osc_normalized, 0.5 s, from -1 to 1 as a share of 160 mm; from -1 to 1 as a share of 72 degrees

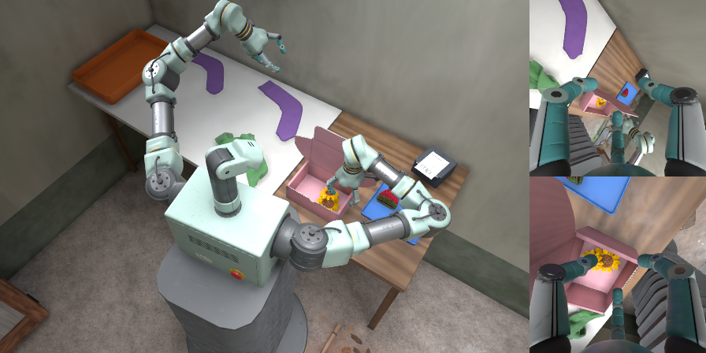R 397 -226 148, 1 0 -100, -97 23 -1, 66, tips 0 -41 147, 35 20 146, -36 20 146. L 619 148 425, 35 -50 -79, 78 -31 54, 66, tips 0 41 147, 35 -21 147, -35 -21 147. Base. Camera -411 -343 1345, 51 27 -81, 44 -90 -2

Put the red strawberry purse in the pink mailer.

[-0.029, -0.694, -0.025, 0.002, 0.001, -0.131, 0.07, 0.000, 0.000, 0.000, 0.000, 0.000, 0.000, 0.000, 0.000, 0.000, -0.001, -0.003, 0.001, 0.000, 0.000, 0.000, 0.07, 0.000, 0.000, 0.000, 0.000, 0.000, 0.000, 0.000, 0.000, 0.000, 0.000, 0.000, 0.000]
